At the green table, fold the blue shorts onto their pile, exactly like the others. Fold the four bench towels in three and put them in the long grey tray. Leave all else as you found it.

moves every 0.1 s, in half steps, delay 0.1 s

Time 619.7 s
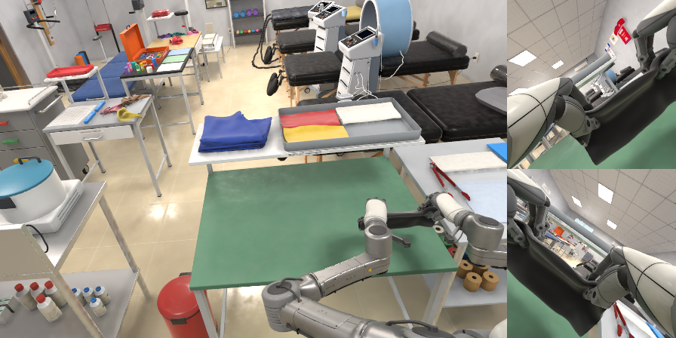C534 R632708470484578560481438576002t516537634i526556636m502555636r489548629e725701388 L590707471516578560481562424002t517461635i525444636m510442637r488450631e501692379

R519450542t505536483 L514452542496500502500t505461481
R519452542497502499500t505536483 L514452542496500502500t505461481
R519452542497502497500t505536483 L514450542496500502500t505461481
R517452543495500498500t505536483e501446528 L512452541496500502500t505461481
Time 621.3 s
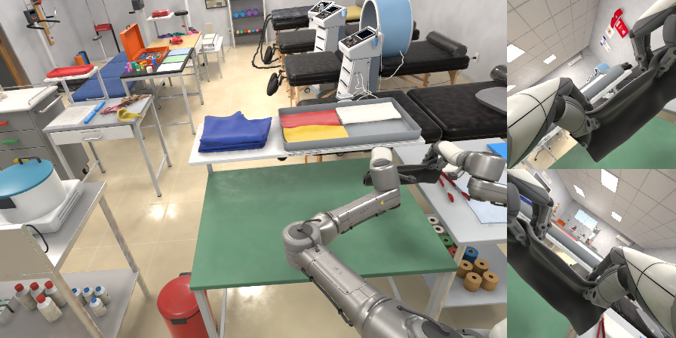C534 R642680497486584553480445581002t516537634i526556636m502555637r489548629e725675401 L600680497514584553479555419002t517461635i525444636m510442637r488450631e515666399

Rt505537483 Lt505461481
Rt505537483 Lt505461481
R502492499t505537483 L497492499t505461481
R502480499t505537483e497478503 L497480499t505461481e503482501
R504468498t505537483e499464503 L497466497t505461481e503466501
R503454497t505537483e496456502 L497454497t505461481e503458501
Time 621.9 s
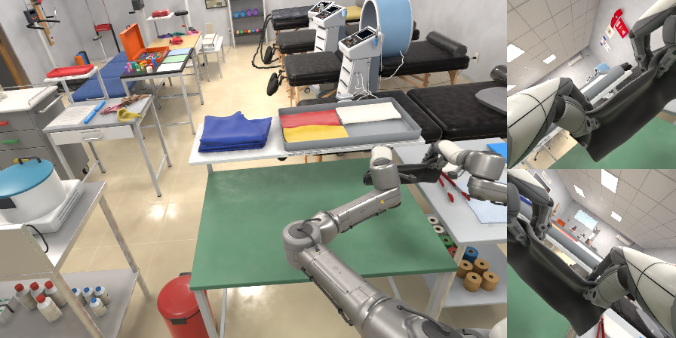C534 R642677497486584553480445581002t516537634i526556636m502555637r489548629e725670401 L600677497514584553479555419002t517461635i525444636m510442637r488450631e515663399

R502446495t505537483e495454504 L495448498t505461481e503454501
R501444497t505537483e495450504 L495444498t505461481e501450502
R502448499t505537483e495452504 L495448498t505461481e501452502
R502456499t505537483e495458502 L495456498t505461481e503458501
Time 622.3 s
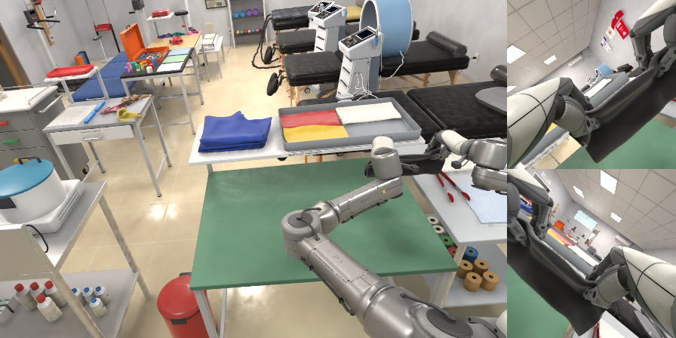C534 R642667497486584553480445581002t516537634i526556636m502555637r489548629e725660401 L600666497514584553479555419002t517461635i525444636m510442637r488450631e515652399

R501454497t505537483e495456502 L497454499t505461481e503456501
R501454497t505537483e495456502 L497454497t505461481e503456501
R501450497t505537483e495452504 L497450497t505461481e503454501
R501454497t505537483e495456504 L495454498t505461481e503456501
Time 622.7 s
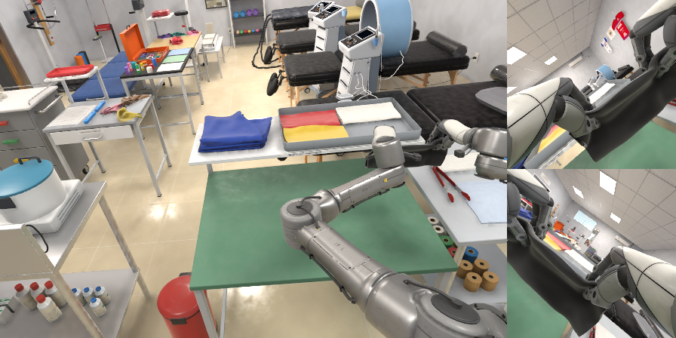C534 R642657497486584553480445581002t516537634i526556636m502555637r489548629e725651401 L600657497514584553479555419002t517461635i525444636m510442637r488450631e515643399

R502456499t505537483e495458502 L495456498t505461481e503458501
R502454499t505537483e495458502 L497454497t505461481e503456501
R503452497t505537483e496454502 L497452497t505461481e503454503
R503454497t505537483e496456502 L497454497t505461481e503456501
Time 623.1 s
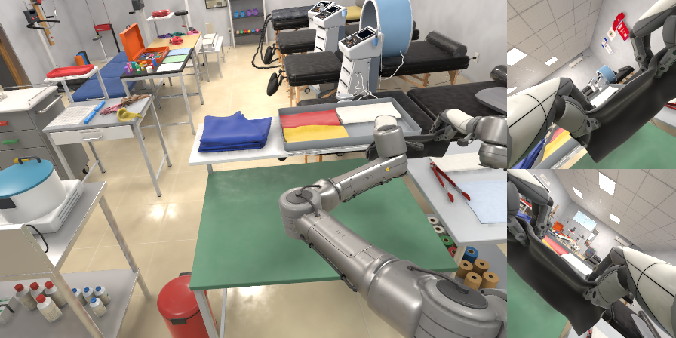C534 R642647497486584553480445581002t516537634i526556636m502555637r489548629e725641401 L600647497514584553479555419002t517461635i525444636m510442637r488450631e515633399

R501460497t505537483e495458502 L497460497t505461481e503460501
R501468497t505537483e495464502 L496468500t505461481e504466500
R501480497t505537483e496478502 L496480500t505461481e504478500
Rt505537483 Lt505461481
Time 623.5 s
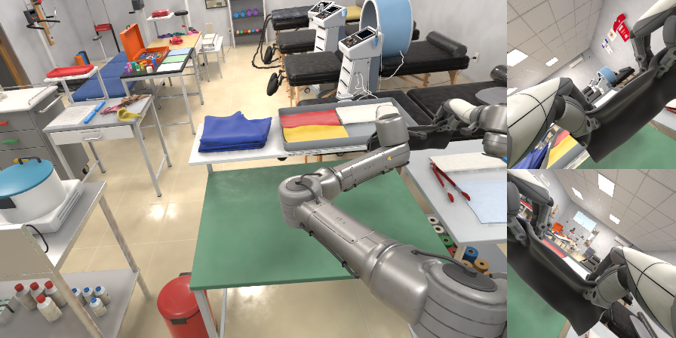C534 R642640497486584553480445581002t516537634i526556636m502555637r489548629e725634401 L600640497514584553479555419002t517461635i525444636m510442637r488450631e515626399

Rt505537483 Lt505461481
Rt505537483 Lt505461481
Rt505537483 Lt505461481
Rt505537483 Lt505461481
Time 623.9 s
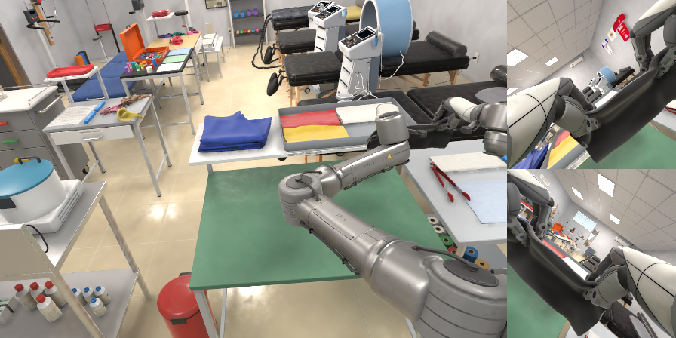C534 R642640497486584553480445581002t516537634i526556636m502555637r489548629e725634401 L600640497514584553479555419002t517461635i525444636m510442637r488450631e515626399

Rt505537483 Lt505461481
Rt505537483 Lt505461481 B504500500
Rt505537483 Lt505461481 B510500500
Rt505537483 Lt505461481 B517500500
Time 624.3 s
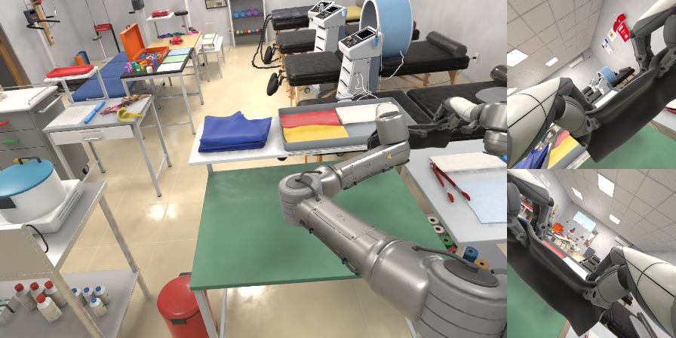C534 R642639497486584553480445581002t516537634i526556636m502555637r489548629e725634403 L600639498514584553479555419002t517461635i525444636m510442637r488450631e515626401

Rt505537483 L495502504t505461481 B524500501
R502500504t505537483 Lt505461481 B531499501
Rt505537483 Lt505461481 B537499501
Rt505537483 Lt505461481 B541499501
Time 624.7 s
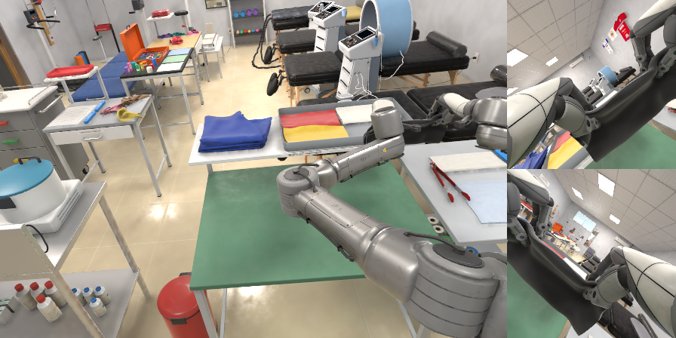C534 R641640509486584553480445581002t516537634i526556636m502555637r489548629e724634416 L599640509514584553479555419002t517461635i525444636m510442637r488450631e515626413

Rt505537483 Lt505461481 B545500501
Rt505537483 Lt505461481 B547499501
Rt505537483 Lt505461481 B548499501
Rt505537483 Lt505461481 B548499501
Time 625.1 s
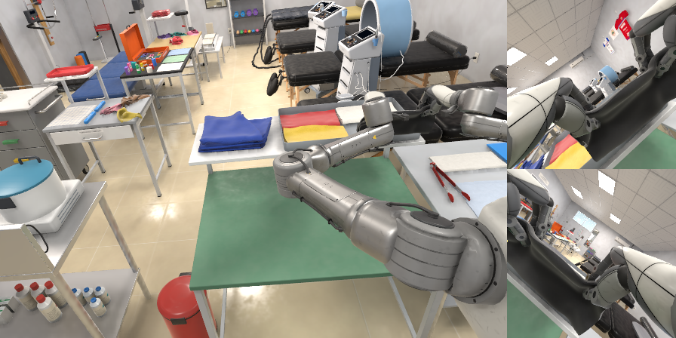C534 R639640528486584553480445581002t516537634i526556636m502555637r489548629e723634435 L598640529514584553479555419002t517461635i525444636m510442637r488450631e513626432

Rt505537483 Lt505461481 B548500501
Rt505537483 Lt505461481 B545500501
Rt505537483 Lt505461481 B542499501
Rt505537483 Lt505461481 B537499501
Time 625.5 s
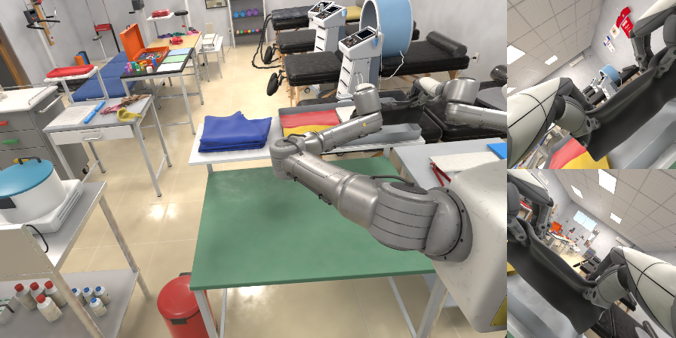C534 R638640548486584553479445581002t516537634i526556636m502555637r489548629e722634455 L596640548514584553480554419002t517461635i525444636m510442637r488450631e512626451

Rt505537483 Lt505461481 B531500501
Rt505537483 Lt505461481 B525500500
Rt505537483 Lt505461481 B518499500
Rt505537483 Lt505461481 B511500501
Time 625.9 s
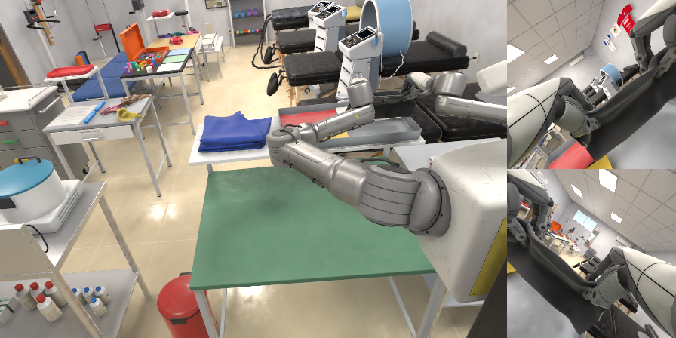C534 R637640561486584553479445581002t516537634i526556636m502555637r489548629e721634466 L595640561514584553480554419002t517461635i525444636m510442637r488450631e511626462

Rt505537483 Lt505461481
Rt505537483 Lt505461481
Rt505537483 Lt505461481
Rt505537483 Lt505461481
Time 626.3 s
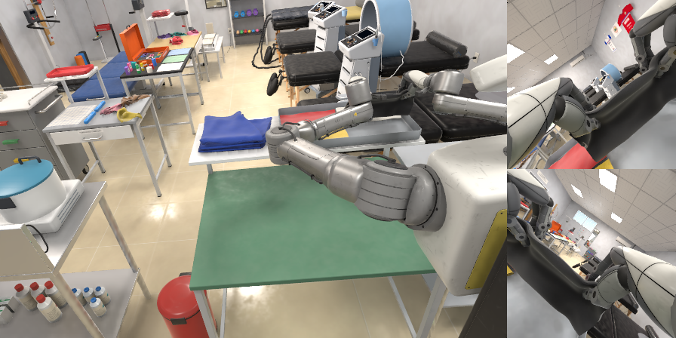C534 R636639562486584553479445581002t516537634i526556636m502555637r489548629e721634467 L594640562514584553480555419002t517461635i525444636m510442637r488450631e511626463

Rt505537483 Lt505461481
Rt505537483 Lt505461481
Rt505537483 Lt505461481
Rt505537483 Lt505461481
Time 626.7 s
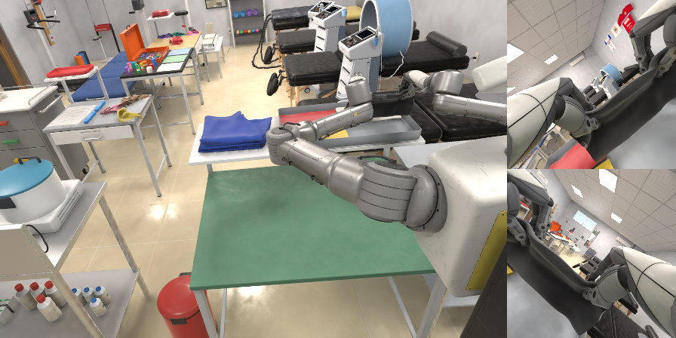C534 R636640563486584553479445581002t516537634i526556636m502555637r489548629e721634467 L595640562514584553480554419002t517461635i525444636m510442637r488450631e511626463

Rt505537483 Lt505461481
Rt505537483 Lt505461481
R499498498t505537483 L499498498500500500500t505461481
R501500502t505537483 L501500502t505461481
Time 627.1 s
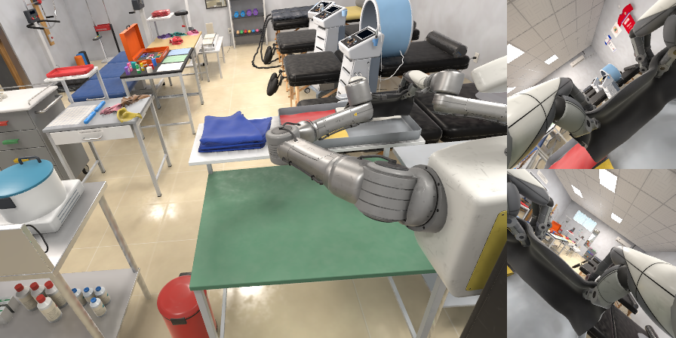C534 R636640562486584553479445581002t516537634i526556636m502555637r489548629e721634467 L595640562514584553480555419002t517461635i525444636m510442637r488450631e511626463

R504500509t505537483 L500500509t505461481
R507500516t505537483 L502500519t505461481
R509502525500502500500t505537483 L504502524t505461481
R510504526t505537483 L506504528498500501500t505461481
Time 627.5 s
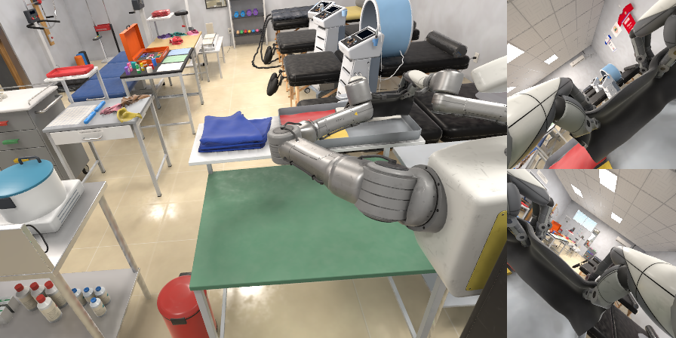C534 R637640565486584553479445581002t516537634i526556636m502555637r489548629e720634468 L595640565514584553480555419002t517461635i525444636m510442637r488450631e514627465

R510506526499502498500t505537483 L503506527t505461481
R511506524t505537483 L502506525t505461481
R507508521499502498500t505537483 L502508523501502502500t505461481
R506508519t505537483 L500508520t505461481
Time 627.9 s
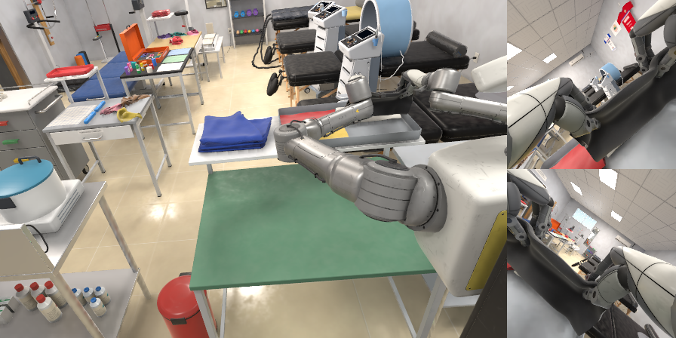C534 R639642571487584552480446582002t516537634i526556636m502555637r489548629e718634469 L597642571514585552480553418002t517461635i525444636m510442637r488450631e518627467

R507510516t505537483 L501510517498500501500t505461481
R507512515500502500500t505537483 L500512515t505461481
R507514515t505537483 L499512513t505461481
R506514513497500499500t505537483 L499516512t505461481
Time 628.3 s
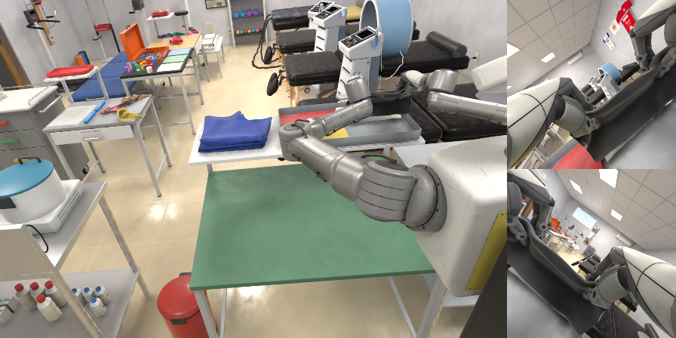C534 R640645575487585552481447582002t516537634i526556636m502555637r489548629e716635470 L598645576514585551479553418002t517461635i525444636m510442637r488450631e522627468

R503516512t505537483 L497518512t505461481
R503518512t505537483 L497520512499500503500t505461481
R505522511t505537483 L498520510t505461481e518504505
R506522508t505537483 L500522509t505461481e514504502
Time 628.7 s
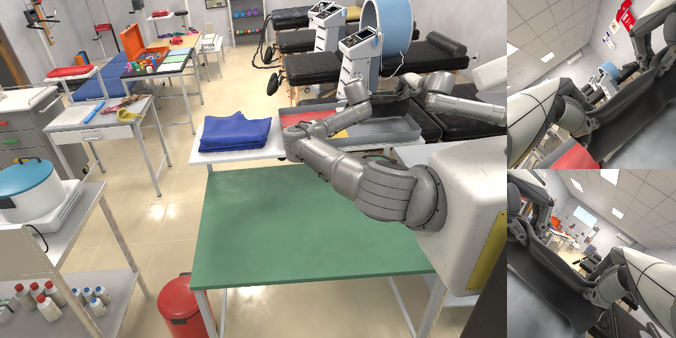C534 R640649578487585550480448583002t516537634i526556636m502555637r489548629e714637470 L598649579513585550479552417002t517461635i525444636m510442637r488450631e524629468

R503522507t505537483 L499522507500500500500t505461481
R502520505t505537483 L495520504t505461481
R501516502499500498500t505537483e491502504 L496516500t505461481
R502510499t505537483e493500503 L496508500t505461481
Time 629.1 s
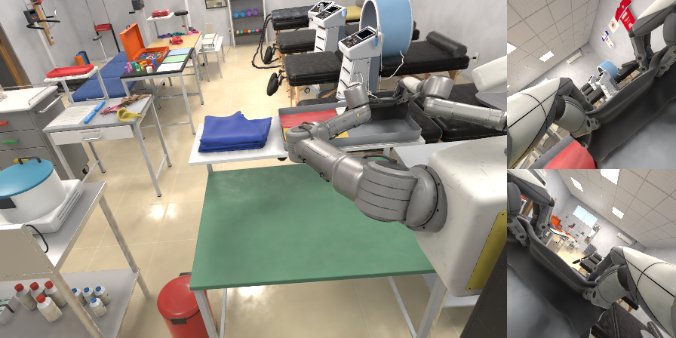C534 R640654580487585550480448583002t516537634i526556636m502555637r489548629e713639470 L599654581513586550479552417002t517461635i525444636m510442637r488450631e526631468

Rt505537483e493500503 L495502498t505461481
Rt505537483 Lt505461481
Rt505537483 Lt505461481
Rt505537483 Lt505461481
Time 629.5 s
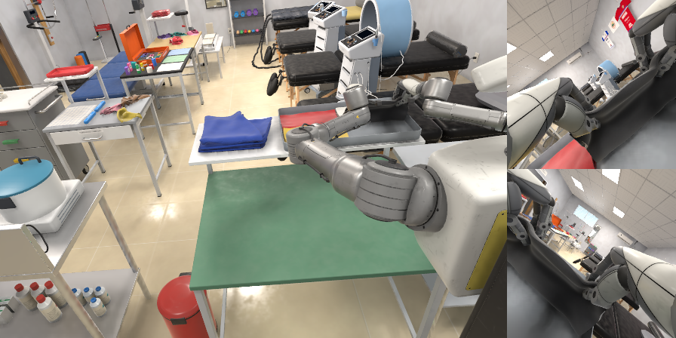C534 R640655580488586550480448583002t516537634i526556636m502555637r489548629e713639470 L598655581513585550479552417002t517461635i525444636m510442637r488450631e526631468

Rt505537483 Lt505461481
R502500499t505537483 L497502499t505461481
R503504503t505537483 L496506502t505461481
R504510505t505537483 L497510503t505461481
R504514505t505537483 L497514503t505461481
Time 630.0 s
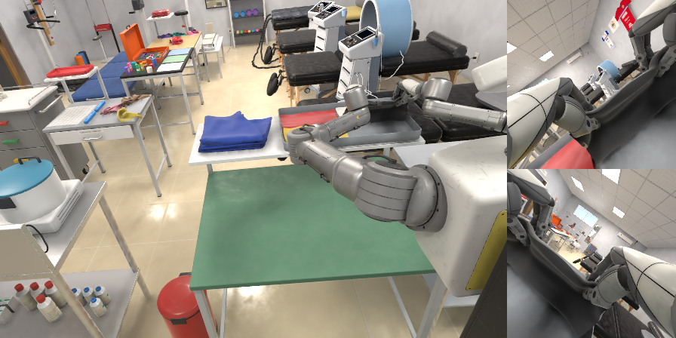C534 R640656581488586550480448583002t516537634i526556636m502555637r489548629e712639470 L599656582513585550479552417002t517461635i525444636m510442637r488450631e527632469

R503514501t505537483 L496514502498500501500t505461481
R503512497t505537483 L497512497t505461481
R502510490497502499500t505537483 L496510491t505461481
R502510484t505537483 L495510485498500501500t505461481
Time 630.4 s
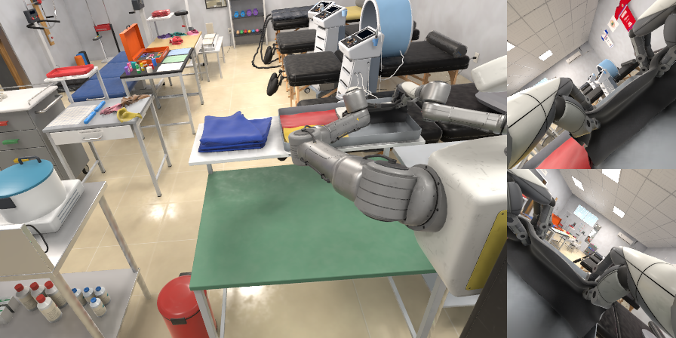C534 R641660581488586550480449584002t516537634i526556636m502555637r489548629e712641470 L599660582513586549479551417002t517461635i525444636m510442637r488450631e528634468

R503508481497500499500t505537483 L496508480t505461481
R502508479497500499500t505537483 L497508477496500502500t505461481
R503510477497500499500t505537483 L496510476t505461481
R502510475497500497500t505537483 L496510476495500502500t505461481
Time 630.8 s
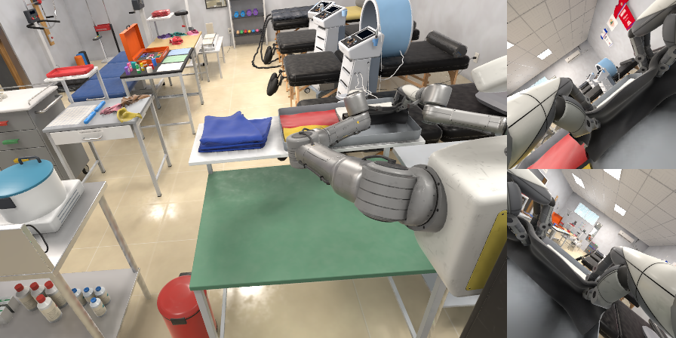C534 R640662577488587548480450585002t516537634i526556636m502555637r489548629e714643468 L599662578513587548479550416002t517461635i525444636m510442637r488450631e525635467

R502510475495500498500t505537483 L496512476495500502500t505461481
R502510475495500498500t505537483e508494499 L495510474495500502500t505461481
R502512475495500498500t505537483 L497512473t505461481
R502510475495500498500t505537483 L496510476496500502500t505461481
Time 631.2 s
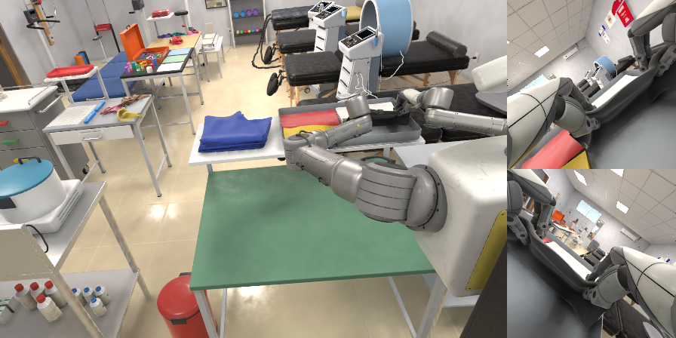C534 R640664572489588545479453586002t516537634i526556636m502555637r489548629e716643467 L599664573512588545478547414002t517461635i525445636m510442637r488450631e523636466

R503512477t505537483 L496512476495500502500t505461481
R503512477497500497500t505537483 L497512477495500502500t505461481
R502514479495500498500t505537483 L496514480t505461481
R503514481t505537483 L496514480496500502500t505461481
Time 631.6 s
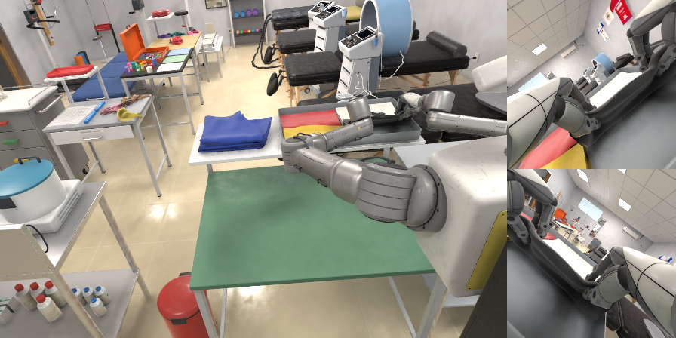C534 R640667568489590543479456587002t516537634i526556636m502555637r489548629e718644466 L599667569511590543478544413002t517461635i525445636m510442637r488450631e521638465

R503512483t505537483 L496514482t505461481e495498498
R503512483499502498500t505537483 L497512484496500502500t505461481e497498499
R502514486497502497500t505537483 L495512485t505461481e500502500
R501514487t505537483 L496512486496500502500t505461481
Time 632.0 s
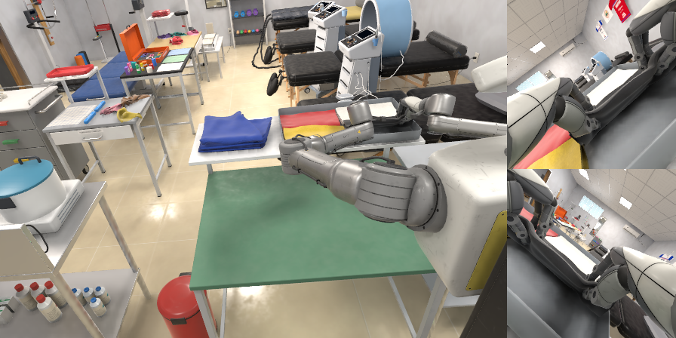C534 R641671565490591541479457588002t516537634i526555636m502555637r489548629e719645464 L599670565511591541478542412002t517461635i525445636m510442637r488450631e520638464

R501510488497500499500t505537483 L495510489t505461481
R501508493497500499500t505537483 L494508492t505461481
R502504495t505537483 L496504495498500501500t505461481
Rt505537483 Lt505461481
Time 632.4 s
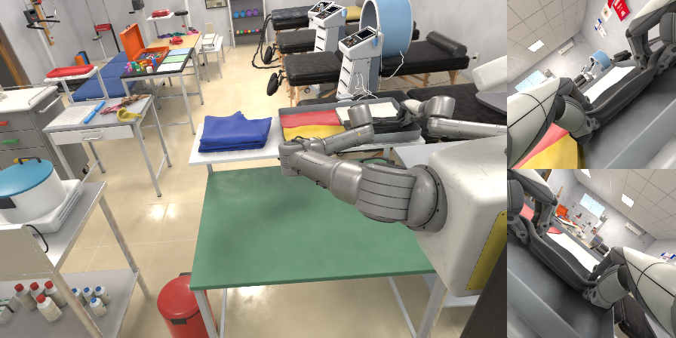C534 R640673564490591540479459589002t516537634i526555636m502555637r489548629e719646464 L599672564511591540478541412002t516461635i525445636m510442637r488450631e519639464

Rt505537483 Lt505461481
Rt505537483 Lt505461481
Rt505537483 Lt505461481
Rt504531487i495482492m504490494r500504501 L494498496t504467485i495519491m497511493r500500499
Rt501513496i498498498m504503498r500512503 Lt501487494i499502498m497499497r500488501
Rt499495500i500513500m503515499r500524504 Lt499506499i500486499m498488499r500475503
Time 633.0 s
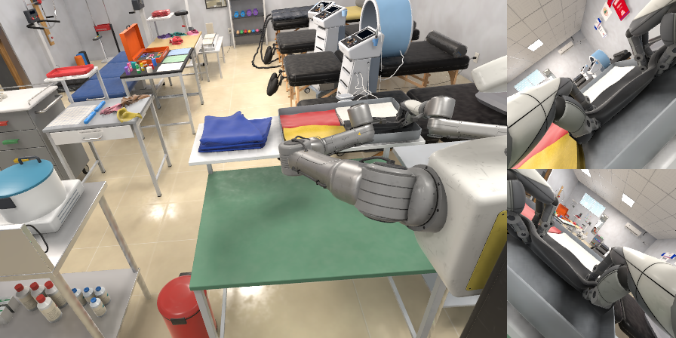C534 R640673564490591540479459589003t516537634i524557636m505555636r489551630e719646464 L599672564511591539478541412003t517461635i526444636m509441637r488449631e519639464

Rt498490500i501516500m501514499r500517501 Lt498511500i500483500m498487499r501482501
R501496497t498487501i500517499m501515499r500508499 Lt498513500i499484498m498487499r500491499
Rt499492500i500508499m501507500r500506499 L500498496t499508500i499492499m499494499r500496498
Rt500498500i500501499m500503500r500505500 Lt500502500i499499500m500499500
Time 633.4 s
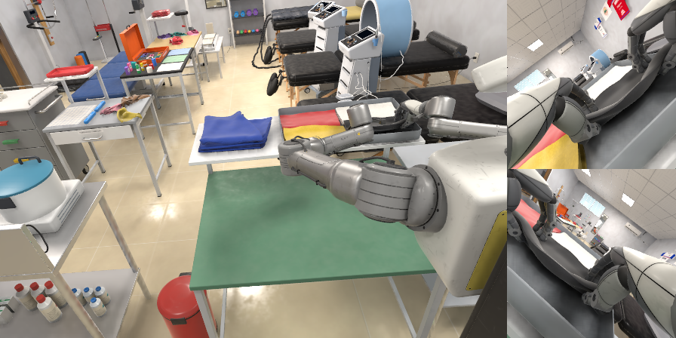C534 R641673564491591540479459589031t515527634i525575636m507573635r489570631e719646464 L598673564510591539477541411030t515472634i525425635m506426635r489428632e519639464

Rt500501500m500499500 Lr500498500
R498498496i500498500
R498496495 L500496496
R499496494 L499496494
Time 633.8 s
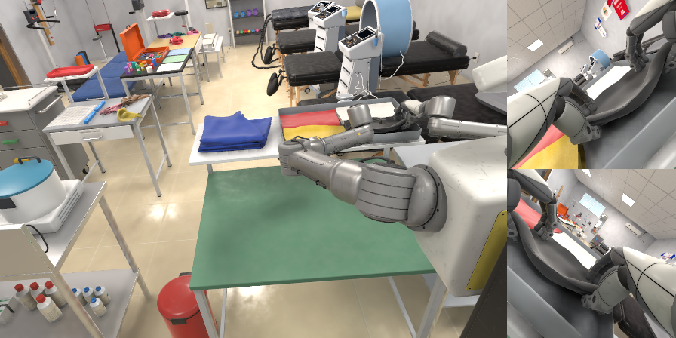C534 R641673563491591540479459589031t515527634i525574635m507574635r489574631e719646464 L598673564510591539477541411031t515473634i525426636m507426635r489426631e519639464

R499496494 L499496492
R499496494
R499496494 L498496495
R499496494 L498496495
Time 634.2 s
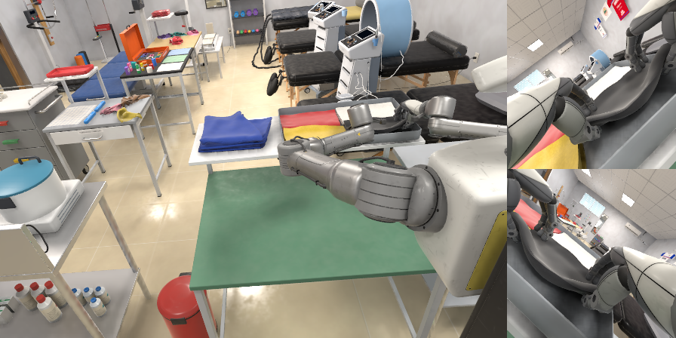C534 R641672563491591540479459589030t515527634i525574635m507574635r489574631e720646463 L598672563510591539477541412031t515473634i525426636m507426635r489426631e518639463

R499496494 L499496494
R499496494 L499496494
R499496494 L499496494
R499496494 L499496494
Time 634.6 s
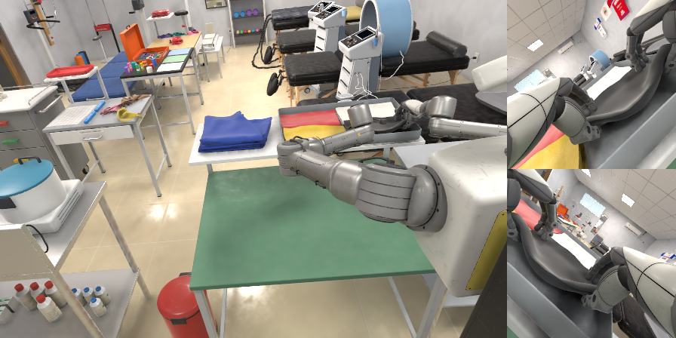C534 R641672562490591540479459589030t515527634i525574635m507574635r489574631e720646463 L598672562510591539477541411031t515473634i525426636m507426635r489426631e518639463

R499496494 L499496494
hold
L499498494
R498498496
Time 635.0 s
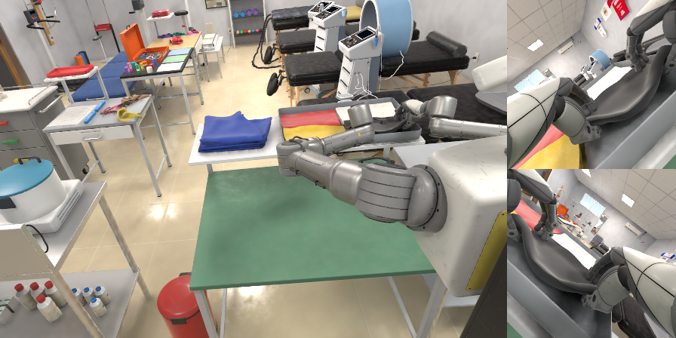C534 R641671561490591540479459589030t515527634i525574635m507574635r489574631e720646463 L598671562510591539477541411031t515473634i525426636m507426635r489426631e518639463

hold
hold
L499496498
hold
hold
